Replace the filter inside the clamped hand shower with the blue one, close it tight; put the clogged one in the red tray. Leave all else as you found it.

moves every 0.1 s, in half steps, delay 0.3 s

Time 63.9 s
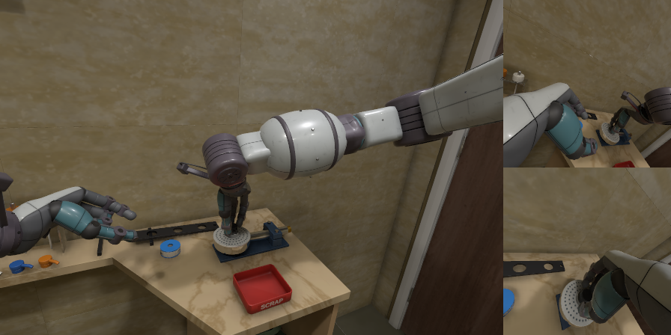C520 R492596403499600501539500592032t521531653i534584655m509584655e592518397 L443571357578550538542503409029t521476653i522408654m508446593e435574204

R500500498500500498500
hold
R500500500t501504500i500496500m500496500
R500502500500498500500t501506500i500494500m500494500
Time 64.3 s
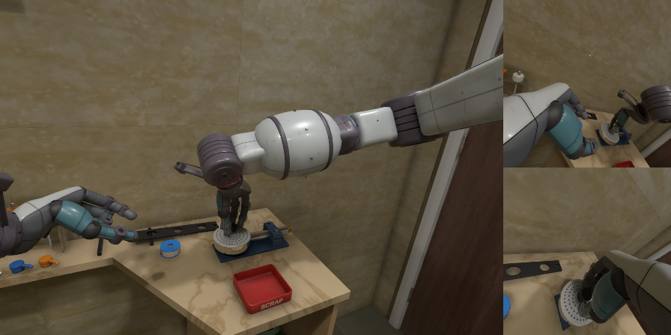C520 R492596403500600500540500592032t521531653i534584655m509584655e592517397 L444571357578550538542503409029t521476653i522408654m508446593e435574204

R500502500500496500500
R500500500500494500500t500505500i500494500m500499500
R500500500500494500500t500505500i499500500
R500500500500496500500t500503499i499497499m500497499
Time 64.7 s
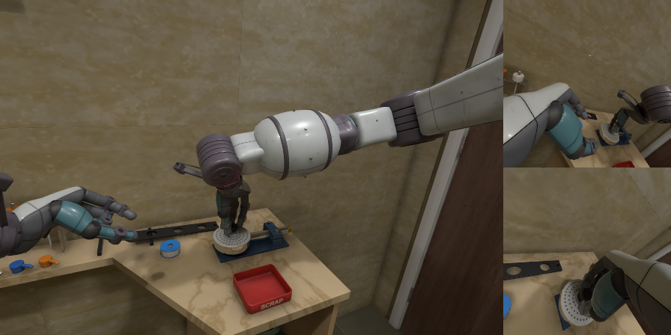C520 R492597403500600501539499592023t522536653i534580655m509580655e591517397 L444571357578550538542503409029t521476653i522408654m508446593e435574204

R500500500500486500500t501511496i499493497m500492497
R500500500500466500500t501519494i498488497m499489496
R502498500500440500500t502522492i498487496m499488495e554466507
R502498500498414500500t501520494i498489497m499490496
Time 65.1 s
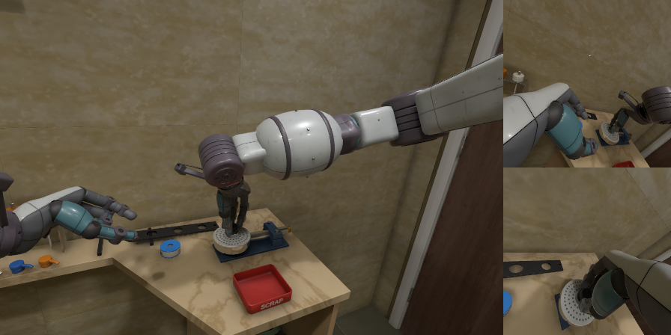C520 R492597403500600501535499594021t522538653i534579655m509579655e592517398 L444571357578550538542503409029t521476653i522408654m508446593e435574204

R502498500498396500500t501516495i499491497m500493497e596444501
R502498500498390502500t501518495i499490497m500492497
R502498500498392504500t501521493i498489496m500490496e588442496
R502498500498402502500t502522493
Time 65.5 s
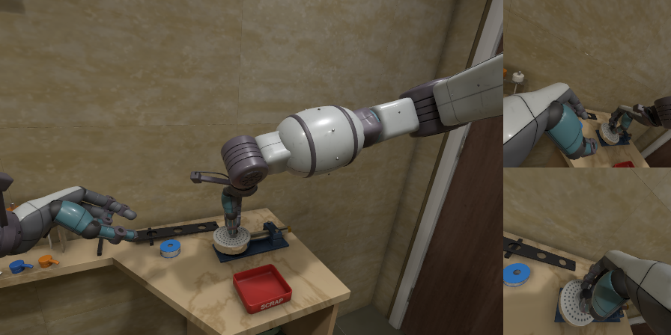C520 R492597403501600500485500599018t522539653i534577655m508577654e602511399 L444571357578550538542503409029t521476653i522408654m508446593e435574204

R502498500498410502500
R502498500496426502500e518444503
R500498500496440502500
R500498498496448502500
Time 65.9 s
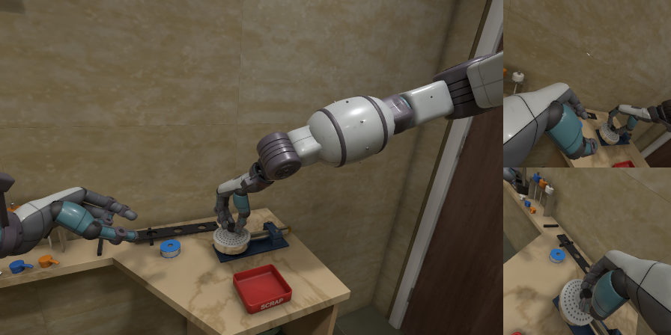C520 R493597403501600501421500561018t522539653i534578654m508577654e619499399 L444571357578550538542503409029t521476653i522408654m508446593e435574204

R500498498498450500500
R500498498498456500500e451424518
R500498500498464500500e453434514
R498498500500468498500e470468507
